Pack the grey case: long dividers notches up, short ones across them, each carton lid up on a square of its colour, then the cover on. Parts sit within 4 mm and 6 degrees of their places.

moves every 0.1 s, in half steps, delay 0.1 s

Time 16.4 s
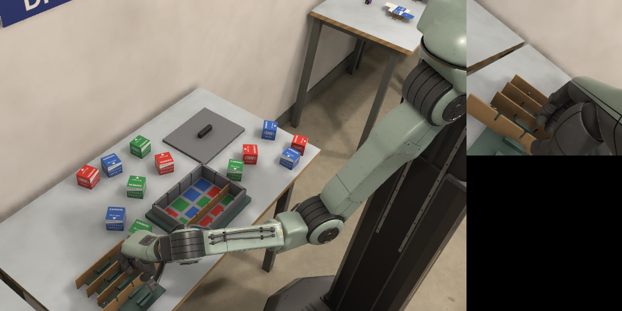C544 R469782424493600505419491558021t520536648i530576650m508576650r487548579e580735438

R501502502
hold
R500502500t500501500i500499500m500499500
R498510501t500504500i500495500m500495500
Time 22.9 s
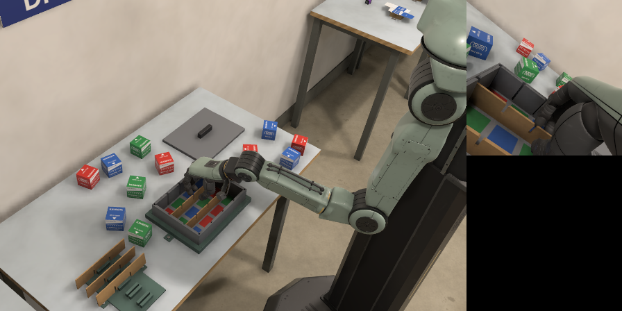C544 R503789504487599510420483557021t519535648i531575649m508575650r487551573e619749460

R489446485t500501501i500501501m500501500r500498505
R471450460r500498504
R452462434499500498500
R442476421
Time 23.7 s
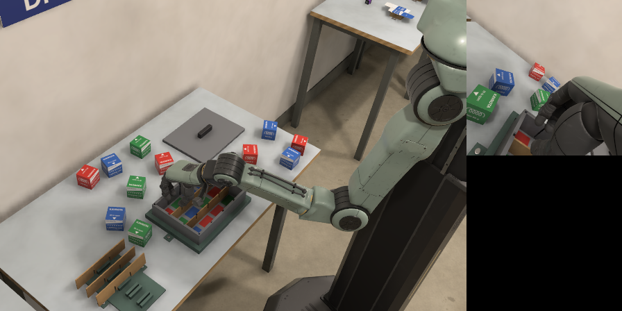C544 R485775480489599510420485558022t520536649i531576650m508577650r487548579e600745458

R440498418496498498500
R440500418
R438498419497500500500
R441502419496500498500
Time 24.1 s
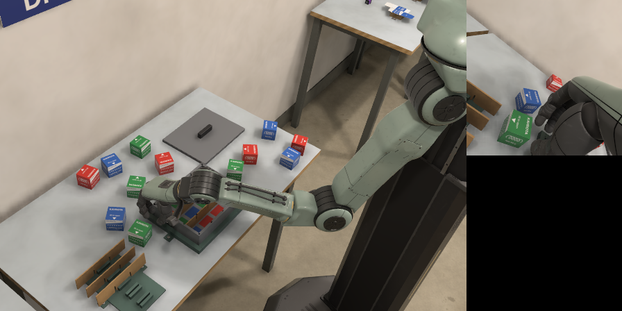C544 R472775461491599508419488558022t520536649i531576650m508577650r487548579e586740452

R441504419
R440508418497500500500
R441510419497500500500
R447516427499498498500
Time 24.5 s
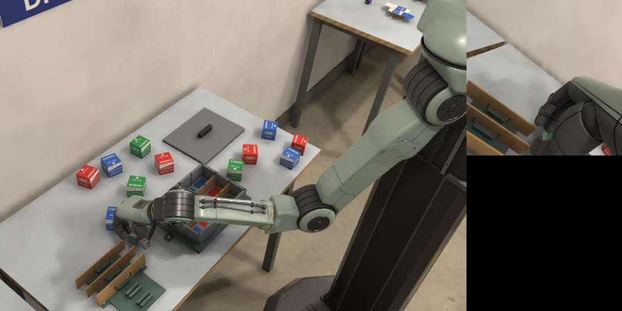C544 R458776443492600506419490558022t520536649i531576650m508577650r487548579e571731444

R456522440
R472524461498500501500
R486522481
R495514494
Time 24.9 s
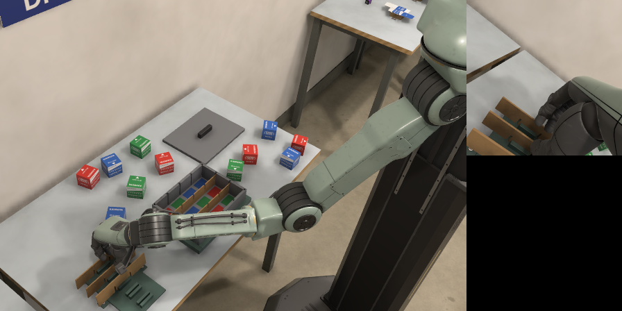C544 R450781432493600506419491558022t520536649i531576650m508577650r487548579e564725439

hold
hold
hold
R500510503t500502500i500497500m500499500
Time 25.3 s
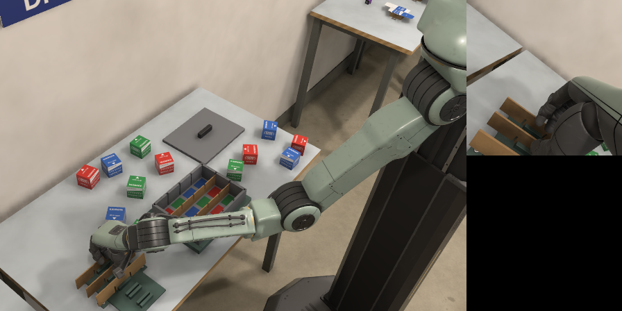C544 R450782431493600505419491558022t520536649i531576650m508577650r487548579e564725439

R500520503t500506500i500494500m500495500
R501526502i500494500
R501526502t500505500i500493500m500495500
R501522502t500505500i500493500m500495500
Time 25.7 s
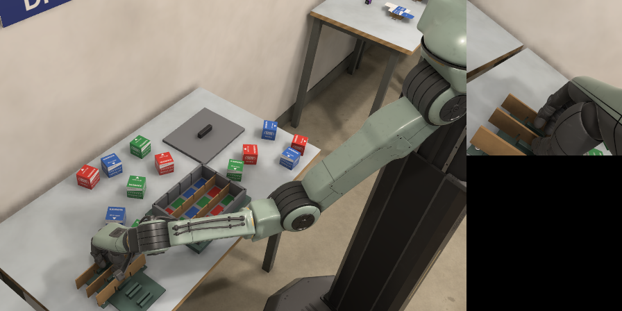C544 R450787432493600505419491558011t520541649i531570650m508572650r487548579e563724439

R500514500t500505500i499493499m500495500
R500508500t500505500i499495499m500495500
Rt500501500i500498500m500495500
Rm500495500
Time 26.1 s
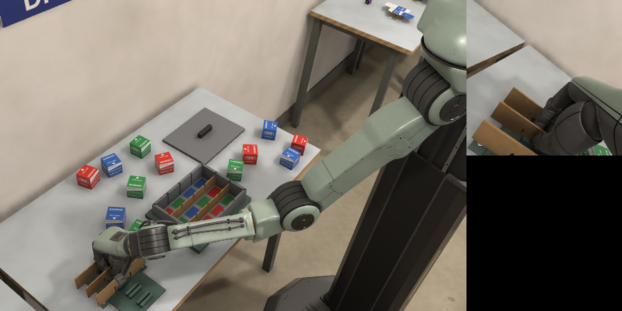C544 R450789432493600505419491558001t519545649i531564650m508566650r487548579e563724439

R500502500t500507498i499496499m500499499
R500500500t501514495i498494497m499498497r500500497
R500488500t502518494i498492497m499496497r500500496
R500472500500498500500m499494497
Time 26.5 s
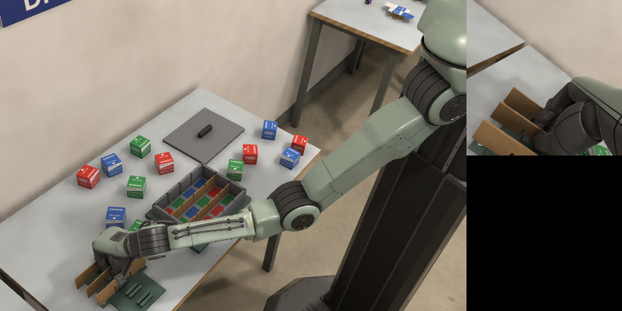C544 R450789432493600505419491558000t519546649i531564650m508565649r487548578e563724439

R504450505500494500500t502515495i498491496r500500497
R509436513499490498500r500500497
R520440525499480498500r500500497
R529456533500470500500i498492497r500501497
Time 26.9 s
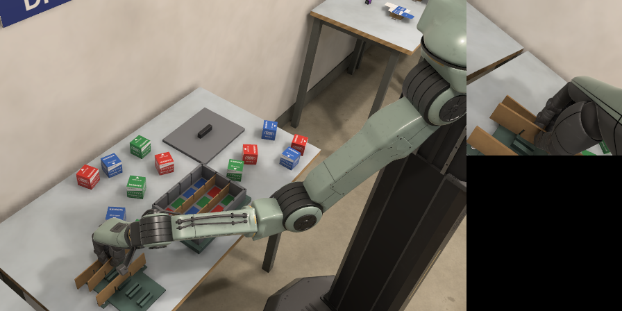C544 R451778434493600504416492553000t519547649i531563650m508565649r487548573e568728442

R534470537500464500500r500501497
R534478540497462500500
R534486540497464500500r500501497
R534490540499464498500
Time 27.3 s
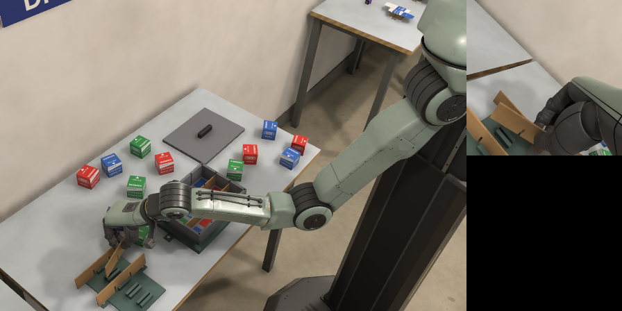C544 R458772441492600502405491532000t519547649i531564650m508565649r487549570e576735449

R535492541499464498500
R535494541499464498500i498491497m500494497r500502499
R535496541497462500500
R535496541497462500500
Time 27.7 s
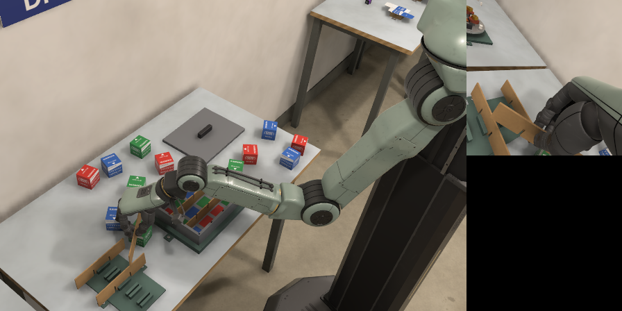C544 R466770450492600499400492501000t519547649i531563650m508565649r487551567e584740458

R537498540499464498500
R534500540499464498500
R534500540499464498500
R535502541499464498500
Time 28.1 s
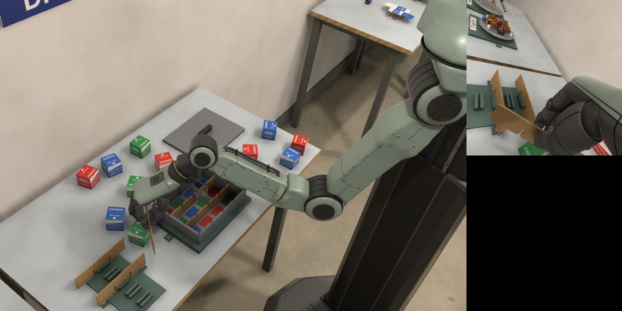C544 R474769459493600495404492473000t519547649i531563650m508565649r487552567e587741464

R535502541499464498500
R535502541499464498500
R535500541499464498500
R534500540499464498500
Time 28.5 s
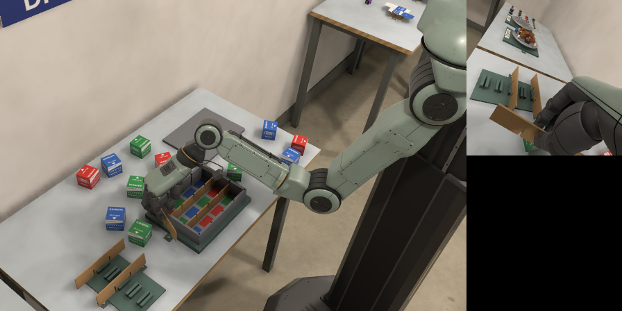C544 R481769467494600493414492450000t519547649i531563650m508565649r487552567e588740468

R534502540498462497500
R536504543498464497500
R540504548499468498500
R542504548499472498500
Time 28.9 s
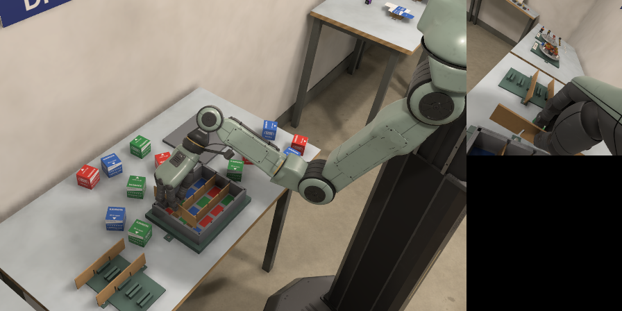C544 R490770477497599490433491426000t519547649i531563650m508565649r487552567e585738477

R537506540500482497500
R526508528500492497500
R512506513
hold
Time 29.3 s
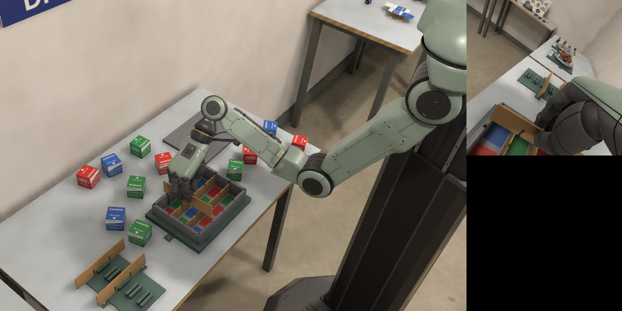C544 R498771485498599490442491419000t519547649i531563650m508565649r487552567e586738480

hold
hold
R502500503497508500500
R504502505496516501500
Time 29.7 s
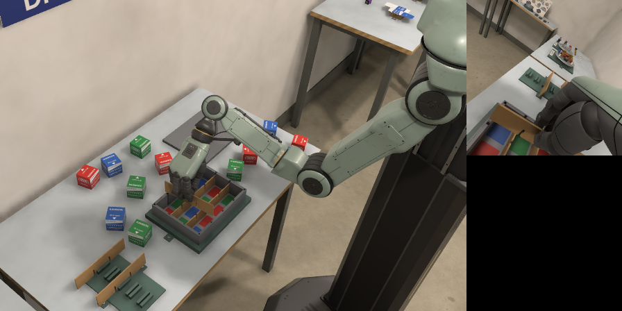C544 R498771485499599490442491419000t519547649i531563650m508565649r487552567e586738480

R504512502497512500500
R503522500
R500520500
R498516501
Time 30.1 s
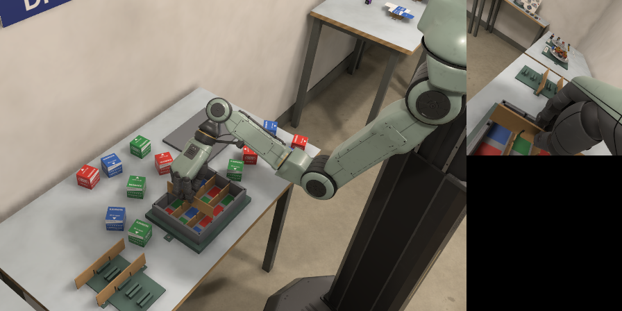C544 R498774485498599488436490424000t519547649i531563650m508565649r487552567e588739479

R498512501
R498508501
R498508501501500502500
R500510500i498491496
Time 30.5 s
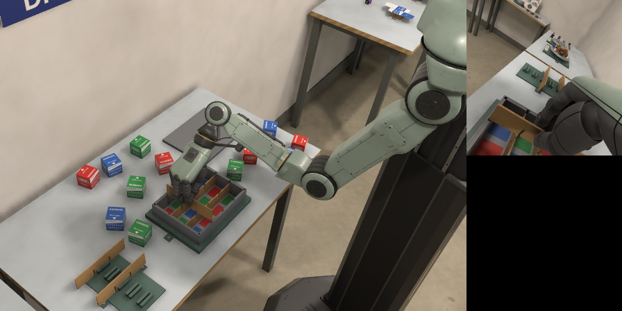C544 R498777486498599488436490424000t519547649i531563650m508565649r487552567e589739479

R502512499504500505500
R505514496505500506500
R505516496
R503514498502500503500
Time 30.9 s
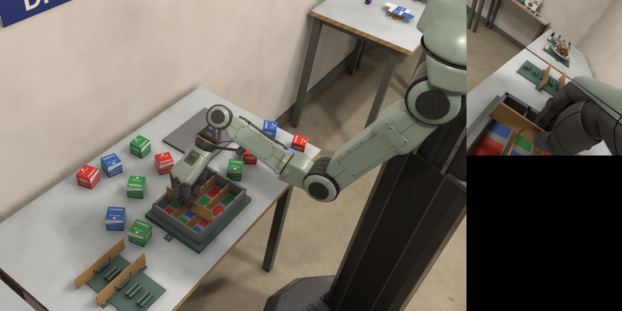C544 R498780485495599490436489424000t519547649i531563650m508565649r487552567e591740477

R502508499
hold
hold
R499524498506500501500t502511496i498493497m500496498
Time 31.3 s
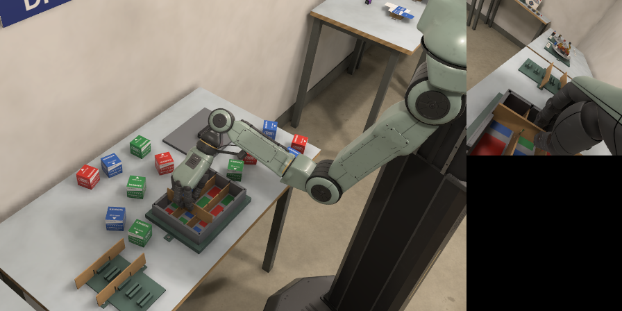C544 R498781485494599491436489424000t519547649i531563650m508565649r487552567e592741477

R498546497510500500500t501504499i499498499m500499499
R500544497507500500500t500499500i500501500m499500500
R500530500504502502500m500501500
R500518500t500499500
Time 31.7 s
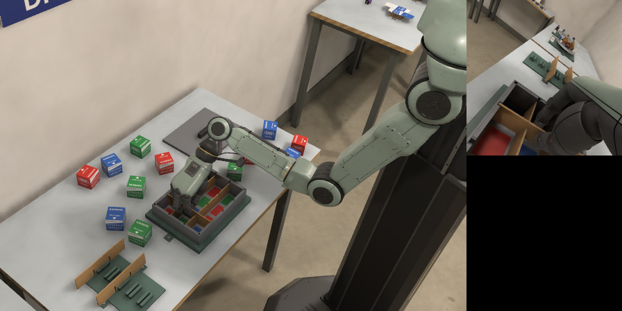C544 R498789485494600496436493423001t519546649i531565650m508566650r487552567e594742475

R500508500i500501500m500501500
Rt500497500i500503500m500503500
R500500500t500493499i501510500m500507500r500499503
R500488500t500491500i500511500m500510500r500499506
